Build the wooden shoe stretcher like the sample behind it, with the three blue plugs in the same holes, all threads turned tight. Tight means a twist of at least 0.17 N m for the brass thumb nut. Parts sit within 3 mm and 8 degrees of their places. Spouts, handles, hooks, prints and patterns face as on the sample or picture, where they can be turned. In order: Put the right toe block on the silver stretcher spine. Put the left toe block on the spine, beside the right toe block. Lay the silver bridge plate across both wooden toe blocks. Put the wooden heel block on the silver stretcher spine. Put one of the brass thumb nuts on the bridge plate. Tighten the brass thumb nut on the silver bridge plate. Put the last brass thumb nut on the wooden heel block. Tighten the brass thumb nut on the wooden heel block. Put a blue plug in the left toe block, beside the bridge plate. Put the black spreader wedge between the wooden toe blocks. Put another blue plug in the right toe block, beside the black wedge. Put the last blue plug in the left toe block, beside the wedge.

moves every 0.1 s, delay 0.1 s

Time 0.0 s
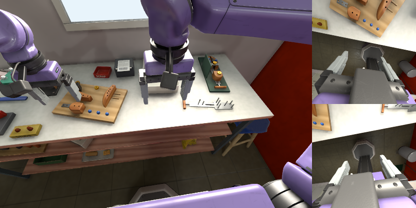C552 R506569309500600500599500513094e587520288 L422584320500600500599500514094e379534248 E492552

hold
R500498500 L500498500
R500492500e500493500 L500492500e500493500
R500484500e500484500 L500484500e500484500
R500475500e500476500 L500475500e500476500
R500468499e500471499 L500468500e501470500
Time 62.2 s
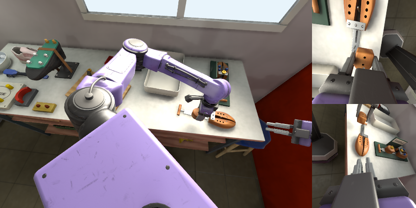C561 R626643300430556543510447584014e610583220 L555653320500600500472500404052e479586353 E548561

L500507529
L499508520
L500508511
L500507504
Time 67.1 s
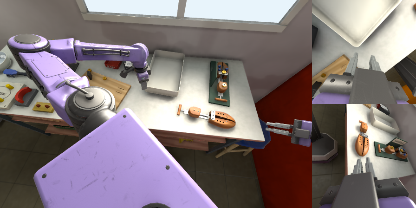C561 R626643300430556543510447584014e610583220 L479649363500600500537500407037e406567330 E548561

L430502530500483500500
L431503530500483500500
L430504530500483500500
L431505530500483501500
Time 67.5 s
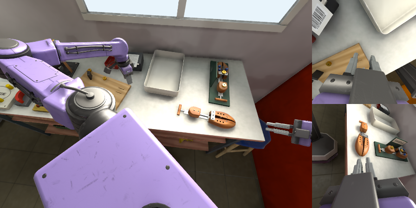C561 R626643300430556543510447584014e610583220 L457650373500600500553499415037e400564320 E548561

L431506530501483501500
L432507529501483501500
L433510528501483500500
L437513527500483500500
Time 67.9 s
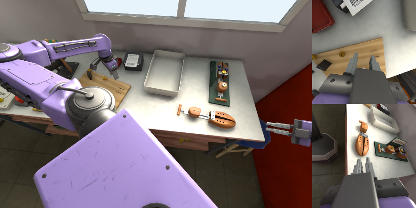C561 R626643300430556543510447584014e610583220 L435652383500600500568500427037e397563316 E548561

L448515522500485500500
L463516517500487501500
L478512509
hold
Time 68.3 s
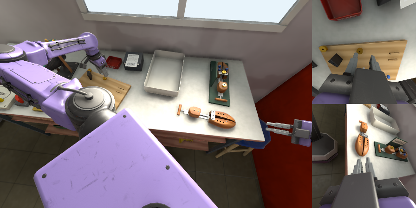C561 R626643300430557543510447584014e610583219 L417656390501600499580499440037e398565317 E548561

hold
hold
L500500500
hold
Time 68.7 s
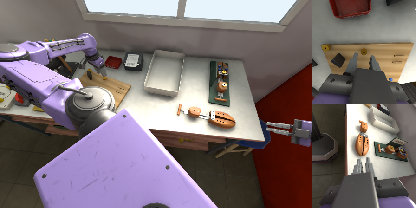C561 R626643300430556543510447584014e610583220 L415658391500600500582500442037e398565318 E548561

L500509500
L500523500
L500531500
L500530500
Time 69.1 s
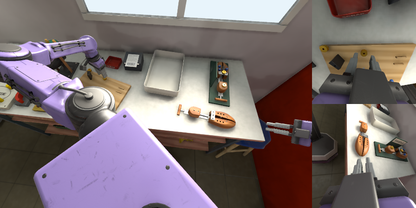C561 R626643300430556543510447584014e610583220 L415661391500600499582500442037e399566319 E548561

L500522500501500500500
L500512500
hold
hold
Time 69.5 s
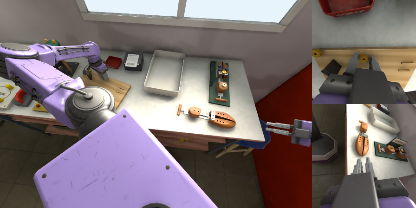C561 R626643300430557543510447584014e610583219 L415668391500600500582500443037e401568322 E548561

hold
L500501500500500500463
hold
hold
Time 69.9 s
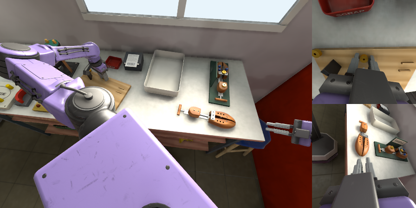C561 R626643300430556543510447584014e610583220 L415669391500600500582500442023e401568322 E548561

hold
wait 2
L505488498500498500500
L512476495500496500500
L527465489500493500500
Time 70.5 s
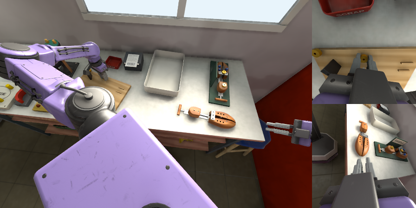C561 R626643300430557543510447584014e610583219 L415667391500600500582500443023e401568322 E548561

L541462482500491500500
L554465477500489500500
L561470474499489500500
L565476473499489500500
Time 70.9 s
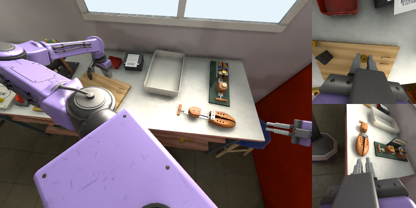C561 R626643300430556543510447584014e610583220 L428656386500600501588501452023e398564317 E548561

L567480472499489499500
L567484471500489499500
L568486471500489499500
L569488471500489500500
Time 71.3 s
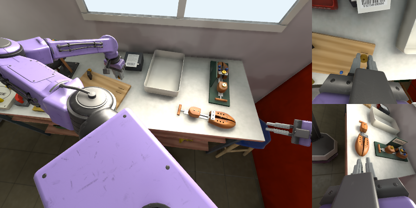C561 R626643300430556543510447584014e610583220 L449650377500600501593500463023e399561318 E548561

L569490471499488500500
L569492471499488500500
L569493471500488499500
L569494471500489499500
